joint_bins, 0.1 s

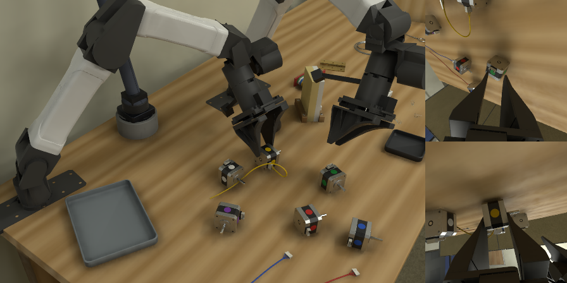R joints 71 39 75 51 132 70, 298 123 36, 69 -5 -72, 8 100 2, 35. L joints 2 24 86 61 60 -6, 423 202 90, 10 -51 -85, 22 85 -48, 26. Camera 792 -503 651, -58 55 -60, 69 72 0

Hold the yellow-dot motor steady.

128 128 129 127 130 131 86 127 128 127 128 130 138 88
